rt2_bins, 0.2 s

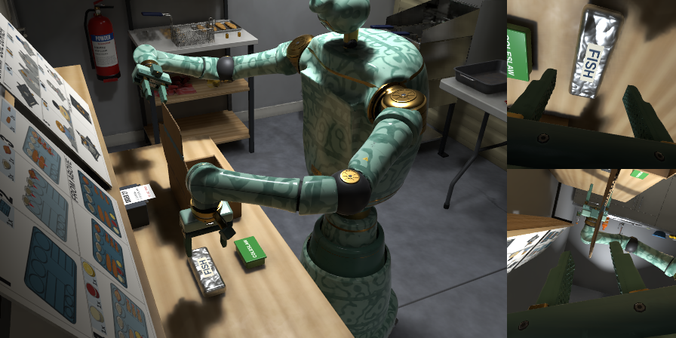R 557 -285 289, 11 96 -27, -88 -3 -48, 40. L 584 220 115, -1 -19 -98, 100 -2 0, 75. Base. Camera 827 1051 867, -34 -78 -53, -91 41 0

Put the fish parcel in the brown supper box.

0 131 131 121 132 151 134 161 128 128 128 128 128 128 81 128 128 128
